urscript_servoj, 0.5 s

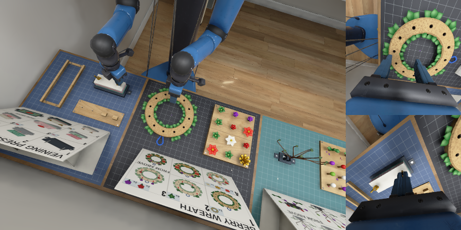R joints -23 8 103 0 -111 31, 445 -61 88, 0 0 -100, 14 99 0, 3. L joints -4 -8 123 0 -115 -73, 368 193 98, 0 0 -100, 98 22 0, 60. Torso joints 723. Base. Camera 693 300 758, -33 -9 -94, -50 86 9
servoj([-0.4008, 0.1406, 1.7965, 0.0012, -1.9401, 0.5383]) # right
rq_move(247) # right
servoj([-0.0761, -0.1456, 2.1481, 0.0029, -2.0003, -1.2722]) # left
rq_move(93) # left
set_torso([0.723])
set_base([0.000, 0.000, 0.0000])

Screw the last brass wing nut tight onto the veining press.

servoj([-0.4000, 0.1379, 1.7797, 0.0021, -1.9210, 0.8727]) # right
rq_move(255) # right
set_base([0.000, 0.000, 0.0002])
